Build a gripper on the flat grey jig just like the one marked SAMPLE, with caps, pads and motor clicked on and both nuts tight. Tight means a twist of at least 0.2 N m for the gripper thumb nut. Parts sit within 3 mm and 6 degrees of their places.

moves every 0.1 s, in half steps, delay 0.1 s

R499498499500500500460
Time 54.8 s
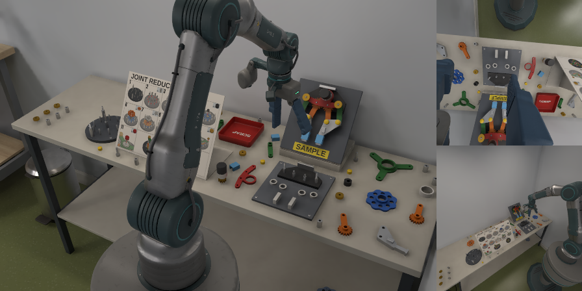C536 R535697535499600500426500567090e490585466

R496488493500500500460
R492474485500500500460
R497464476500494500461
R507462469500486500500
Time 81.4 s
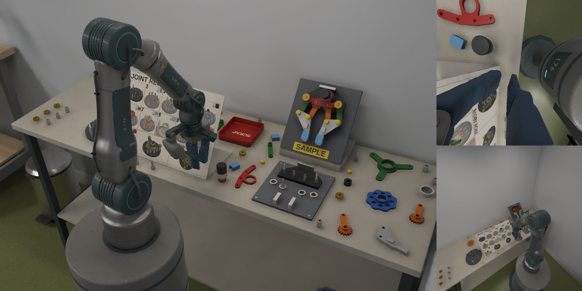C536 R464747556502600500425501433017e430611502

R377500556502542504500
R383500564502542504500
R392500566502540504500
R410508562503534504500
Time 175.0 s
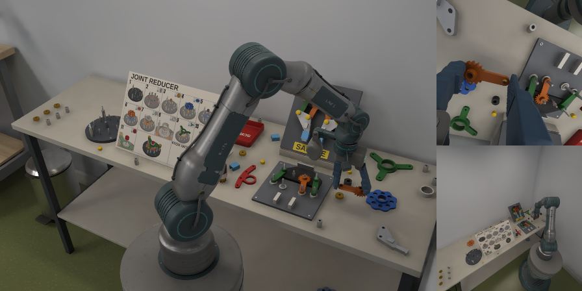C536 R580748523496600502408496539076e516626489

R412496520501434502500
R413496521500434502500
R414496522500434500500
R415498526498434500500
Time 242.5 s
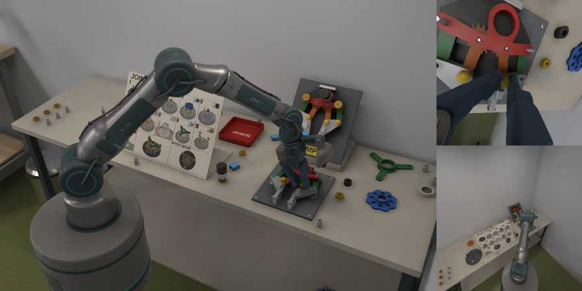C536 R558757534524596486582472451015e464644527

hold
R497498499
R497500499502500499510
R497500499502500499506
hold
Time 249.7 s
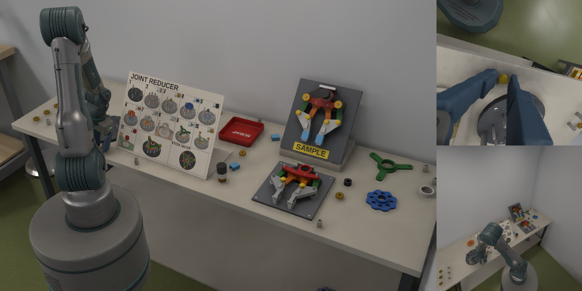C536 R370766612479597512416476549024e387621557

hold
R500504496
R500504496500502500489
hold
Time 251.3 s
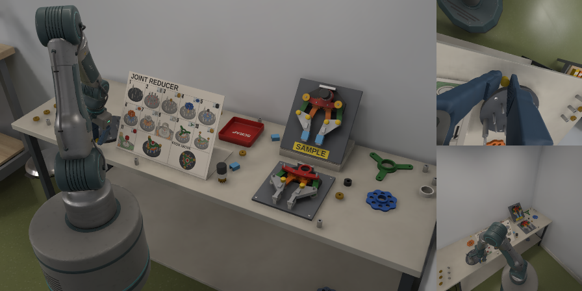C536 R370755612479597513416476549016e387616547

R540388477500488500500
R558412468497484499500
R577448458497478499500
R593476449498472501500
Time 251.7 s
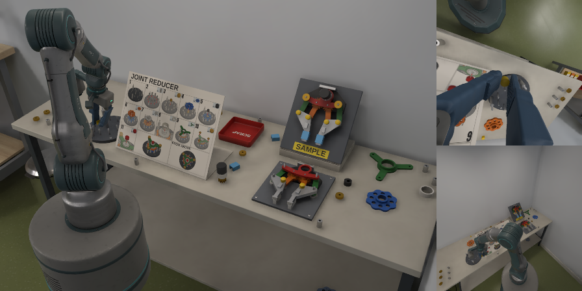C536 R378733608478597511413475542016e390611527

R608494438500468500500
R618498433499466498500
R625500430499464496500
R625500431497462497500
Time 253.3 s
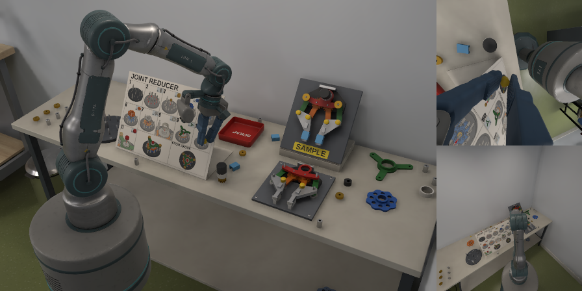C536 R478730563476596488417473451016e423618531

R635502459498464499500
R635502461498464499500
R635508462499464499500
R629520465499466499500
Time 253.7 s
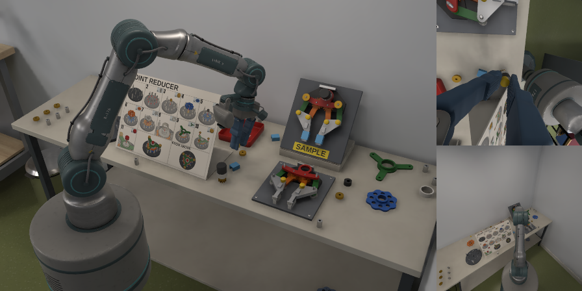C536 R506730555479596481432472432016e440626533

R611544469499470498500
R586566474499476496500
R555580484499484496500
R530580490501490497500
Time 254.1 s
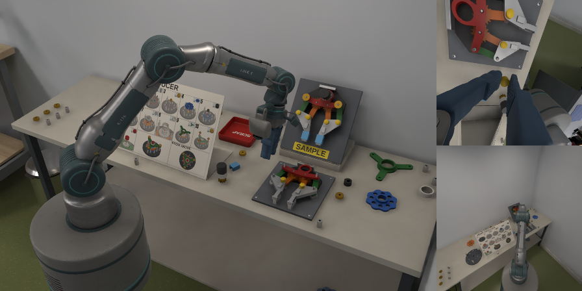C536 R529738548483596477448472419016e457639535

R512566497
R502546499
R497522499
hold
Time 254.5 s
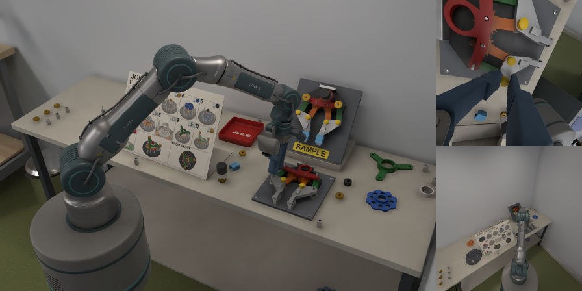C536 R534752547485596477451472417016e463646536

hold
hold
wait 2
R495496503
hold
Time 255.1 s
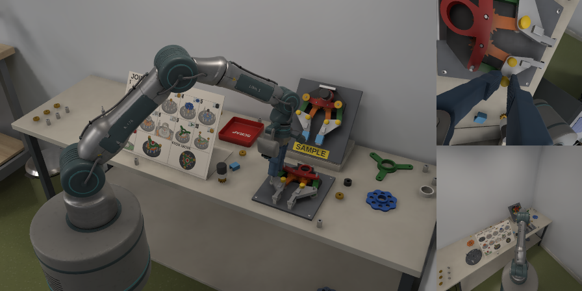C536 R534753547485596477451473417016e463646536

hold
R497498499
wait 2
R497502499
R496506498498500501500
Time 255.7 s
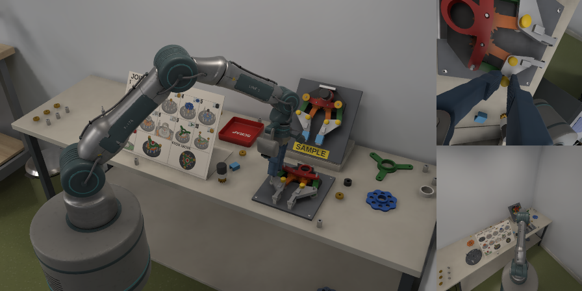C536 R533753548485596477451473417016e463646536

R496508498
R497508499
R496508500
R496508500500500500490
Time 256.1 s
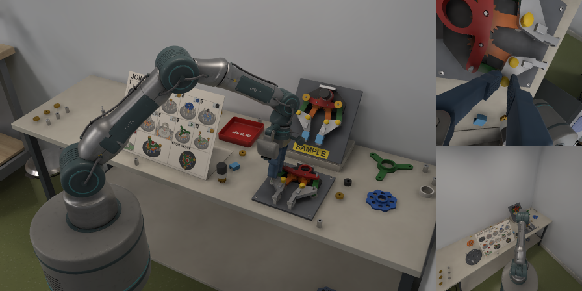C536 R533756547485596476451472417016e464647537

R497506499
R499506498
R497508499
R497512499
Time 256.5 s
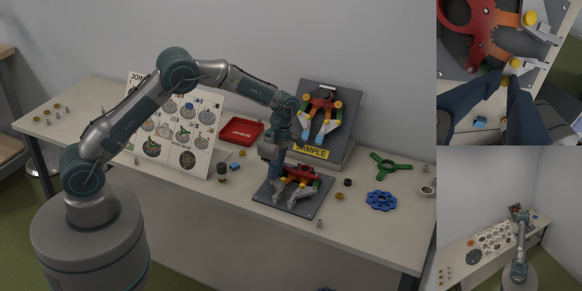C536 R533757547485596476451472417015e464648537

R497516499
R497518499
R496522498
R498498501500500500500
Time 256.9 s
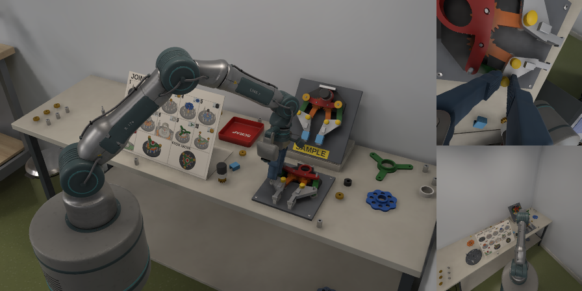C536 R533757548485596476451472417015e465648537

R497498499
hold
hold
hold
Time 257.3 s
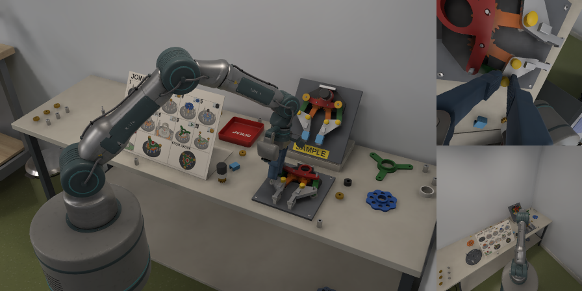C536 R533757548485596477451472417015e465648537

hold
hold
R496496498
R496494498
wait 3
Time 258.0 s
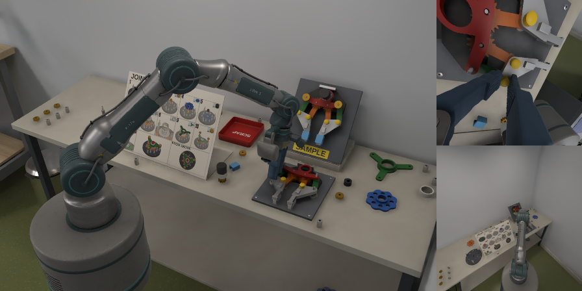C536 R533757547485596477451472417015e464647537

hold
R497498499497500499510
R497498499497500499506
hold
hold
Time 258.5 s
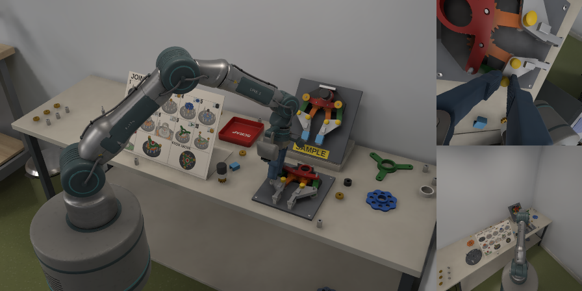C536 R533757547485596476451472418021e464647537

hold
hold
hold
R496480500
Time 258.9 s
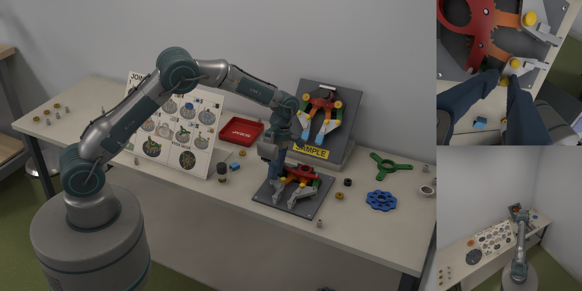C536 R533757547485596476451471418022e464648537

R495460499
R496434498
R496414500
R494390506500502500500
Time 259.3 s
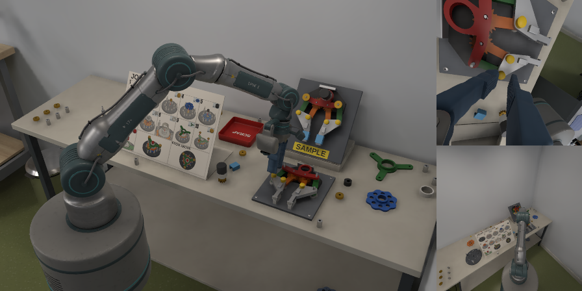C536 R533748547485596476451472417022e462645536

R488378514501508502503
R478384529501516502503
R468404548501524502503
R456438568501532502500
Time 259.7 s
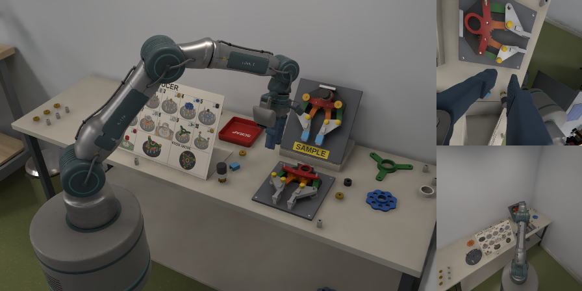C536 R530725551484596477445472421025e455638535

R447466583503542500500
R438488601503550500500
R431494612503556500500
R427498619504558501500
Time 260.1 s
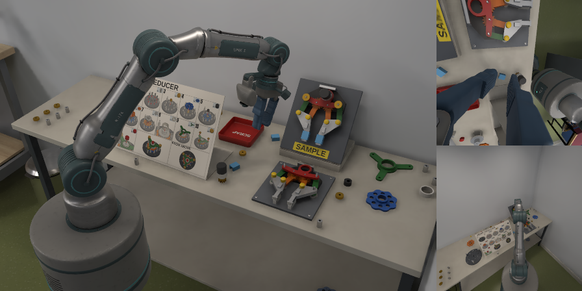C536 R518719573477596486421473445025e449635541

R427498620504560501500
R425500621504560500500
R426500621504560500500
R427498620506558500500
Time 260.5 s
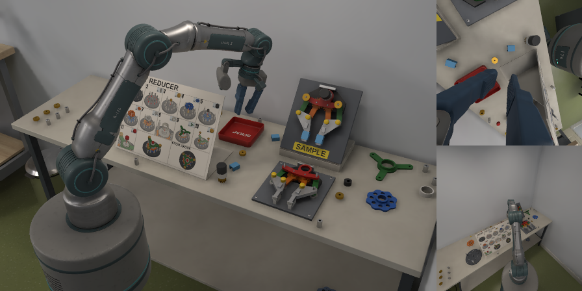C536 R504719597474597497405474482025e443633548

R427500619506556499500
R424500618504550498500
R424500617504546500500
R421498617504542500500
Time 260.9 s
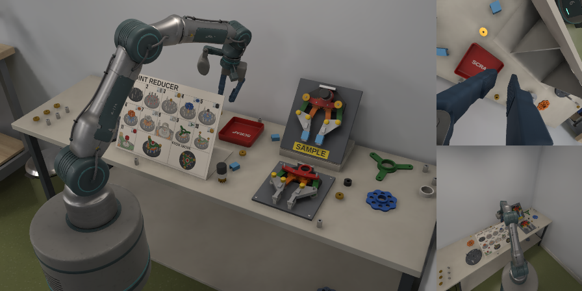C536 R491719618476597507404476513025e438632552

R421498614504538499500
R420498612504532499500
R419500611504528499500
R416500610504522499500
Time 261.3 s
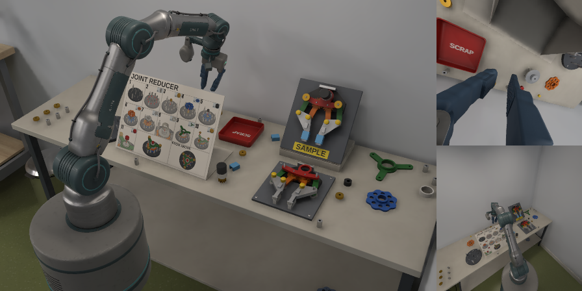C536 R475719641480597513410476537025e430632560

R415500608504518498500
R413500605503512501500
R412498603503508501500
R410500602503504501500
